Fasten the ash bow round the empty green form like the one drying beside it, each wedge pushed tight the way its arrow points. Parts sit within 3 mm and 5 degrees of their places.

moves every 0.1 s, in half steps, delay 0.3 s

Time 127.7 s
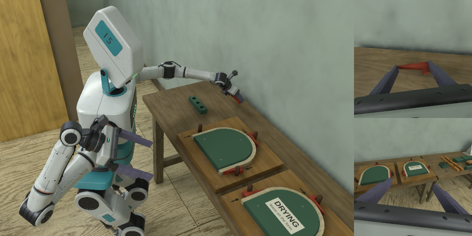C538 R483690435586550510507508401128e392720407 L600778658550575543565500424092e491723643

L449474435499538502500
L449478435499538502500
L449480435499540502500
L447482434499540502500
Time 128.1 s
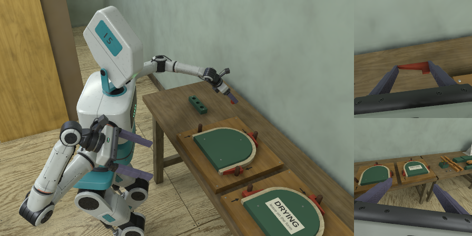C538 R483690435586550510507508401128e392720407 L589769644561575526538500408092e479720655

L447482434497538501500
L447484434497538501500
L447484434500538500500e463478518
L446484433500538500500e467482514
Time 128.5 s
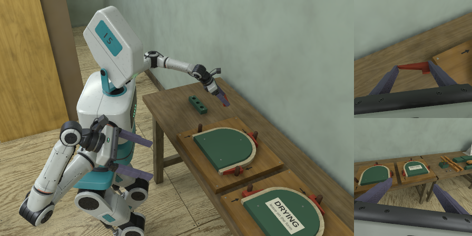C538 R483690435586550510507508401128e392720407 L578765630565575507510501401092e468717662

L444484432499538502500e471488511
L443488434499540502500
L445488435499540502500
L443490434499538502500
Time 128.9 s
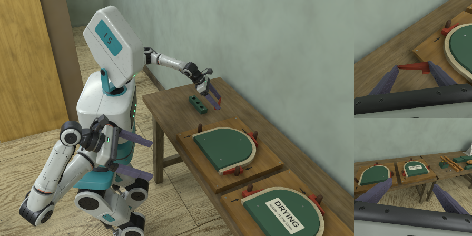C538 R483690435586550510507508401128e392720407 L566761615565575489482501402092e460714665

L443490434500538500500
L443492434500538500500
L441492433499538502500
L440494435499538502500
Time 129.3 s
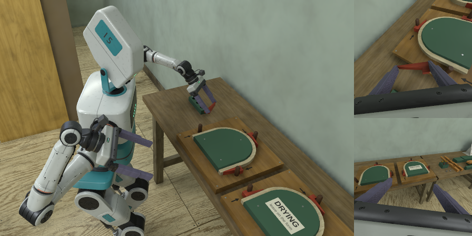C538 R483690435586550510507508401128e391720408 L553758601558576470454500411092e455712667

L439496437499538502500
L439500437499538502500
L441502438500538500500
L445506442498536499500
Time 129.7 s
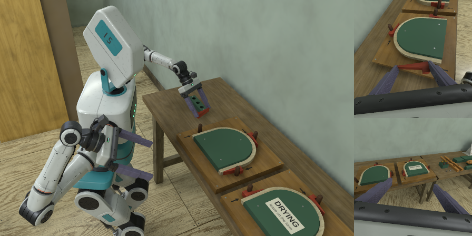C538 R483690435586550510507508401128e391720407 L540756587547576455431500428092e453711668

L451512448498532499500
L461518460499528502500
L469518469499522502500
L478514478500516500500
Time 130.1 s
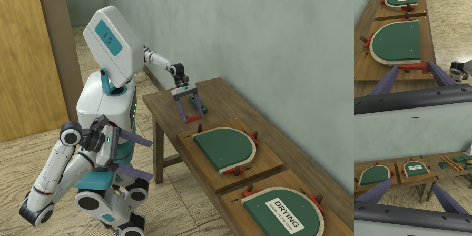C538 R483690435586550510507508401128e391720407 L529757575535576445415500447092e455712667

L485512485500510500500
hold
L498502499500502500500
hold
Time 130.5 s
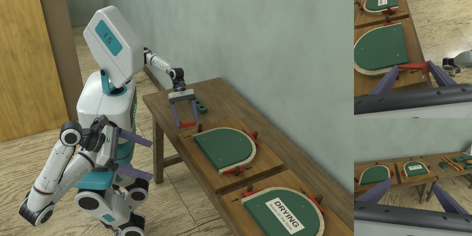C538 R483690435586550510507508401128e391720407 L520760566522576438406500466092e458714666

hold
L502510501
L502522501
L503534504
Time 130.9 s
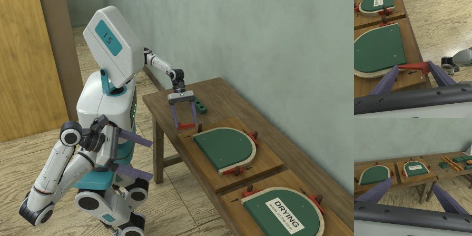C538 R483690435586550510507508401128e391720407 L519761565521576438405500468092e458715666

L503542504e496502503
L503542504
L502536501500498500500
L501532498
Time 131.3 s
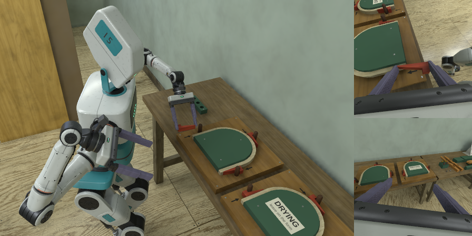C538 R483690435586550510507508401128e391720407 L519764565521576438405500468092e458716666

L503526499
L502518501
L502512501500500500510
hold
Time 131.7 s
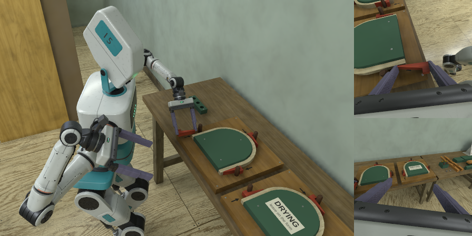C538 R483690435586550510507508401128e392720407 L520774566521575438405500467092e458717666

L500502500
hold
hold
hold
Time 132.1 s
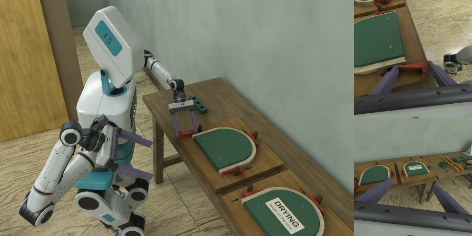C538 R483690435586550510507508401128e392720407 L520777566521575438405500467092e458718666

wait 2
L500488500
L498474499
L494466499504500500500
L488466498506500501460
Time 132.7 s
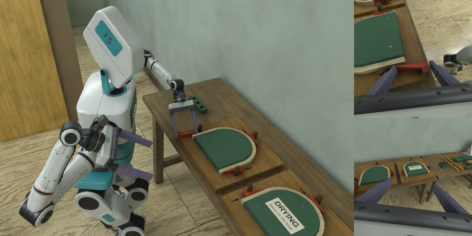C538 R483690435586550510507508401128e392720407 L520777566521575438405500467102e458718666

L473478494510502503460
L464492491515502506460
L457500490517500507500
L456502492518500508460
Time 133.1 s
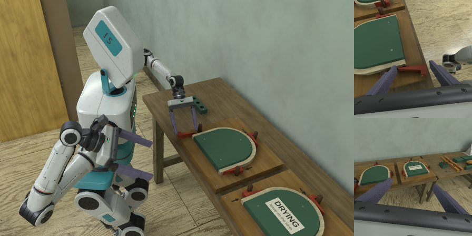C538 R483690435586550510507508401128e392720407 L519770565521577440406500467102e458716666

L456502492519500506460
L457502490518502505467
L465502492513502505500
L474504497509500505500
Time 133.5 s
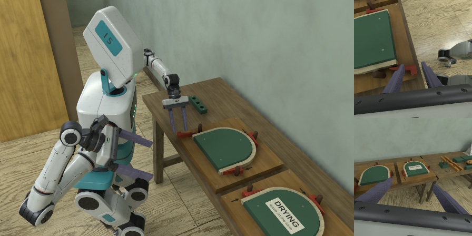C538 R483690435586550510507508401128e392720407 L510769564517585450405500468045e463716664

L487510499505500503500
L497520501
L503528499
L506532501
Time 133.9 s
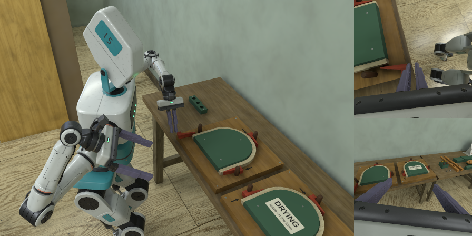C538 R483690435586550510507508401128e392720407 L502770562514590459405500468012e469717661

L511526504
L519516506500498500500e501500498
L526508507500496500500e504496497
L529502505500496500500e509494496
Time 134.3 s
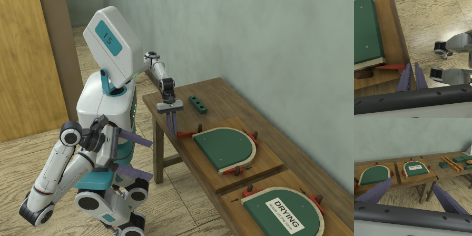C538 R483690435586550510507508401128e392720407 L502776562513591460405500468012e469719661

L532500504500494500500e509500496
L532498504500494500500
L531500506500494500500
L532500504501494498500
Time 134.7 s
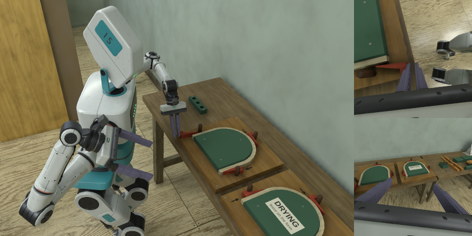C538 R483690435586550510507508401128e392720407 L507778564514591460406500467012e470719661

L534500505501492498500
L534500505500492500500
L531500506500494500500
L528500507500496500500
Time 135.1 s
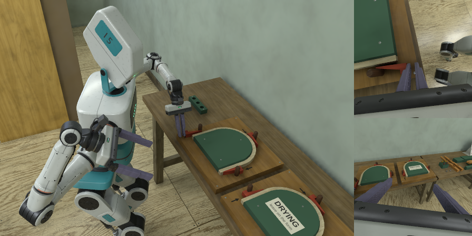C538 R483690435586550510507508401128e392720407 L514778565515591461407499462012e472719659

L527500508
L526500510501498498500
L531500515
L528500516
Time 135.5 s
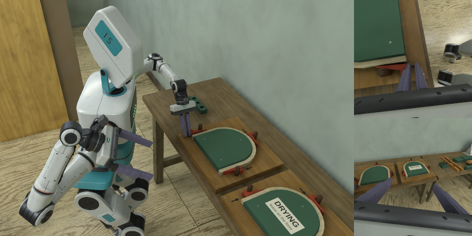C538 R483690435586550510507508401128e392720407 L521778566517591462409500458012e474720658

L526502515
L525504516
L523504517
L520504518
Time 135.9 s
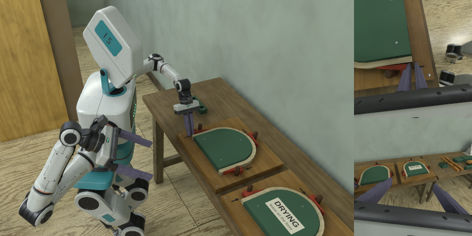C538 R483690435586550510507508401128e392720407 L526778567517591461409499458010e475720657

hold
hold
L501502510
L491500504
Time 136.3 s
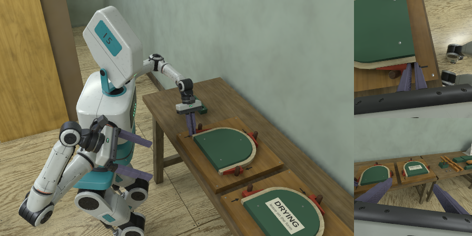C538 R483690435586550510507508401128e392720407 L528778567517590461409499458010e475720657

L489494503
L489484499500498500500
L491474495500498500500
L492464493500496500500
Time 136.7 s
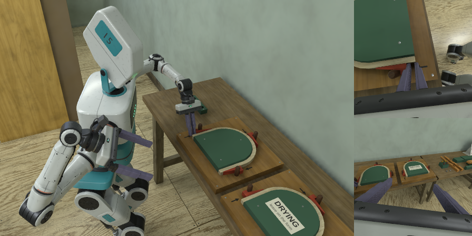C538 R483690435586550510507508401128e392720407 L528778568518591462410500457012e475720657

L496450491497490498500
L501440489495484497540
L510434485495478497540e515474494
L520434481493474496540
